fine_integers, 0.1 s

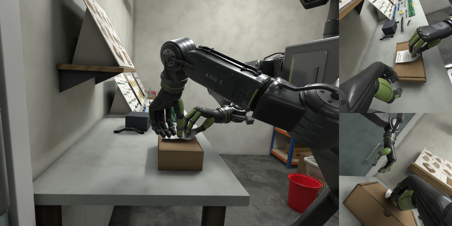R 470 -18 942, 67 22 -71, 67 23 71, 0, tips 15 44 123, 21 53 125, 4 52 124, -13 50 121, -28 51 109. L 531 111 979, -24 7 -97, -46 87 18, 24, tips 15 -28 124, 21 -67 125, 4 -66 125, -13 -67 122, -27 -69 109. Base. Camera 592 681 1144, -7 -98 -19, -100 6 5
46974,-1790,94238,14839,20688,8549,0,1454,4374,12261,2108,5261,12465,384,5221,12395,-1276,5046,12057,-2754,5087,10948,53126,11077,97879,7283,-28243,-1951,2352,1523,-2780,12398,2103,-6651,12518,417,-6612,12529,-1253,-6708,12167,-2722,-6931,10897,0,0,0

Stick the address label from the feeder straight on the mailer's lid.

47013,-1552,94176,14472,20839,7964,0,1659,5502,11794,2015,4444,12172,401,5039,12308,-1277,5046,12058,-2759,5081,10948,52711,6802,97423,7250,-28248,-1961,2383,1535,-2755,12404,2101,-6616,12529,415,-6599,12484,-1256,-6704,12170,-2727,-6914,10895,-10,3,-2
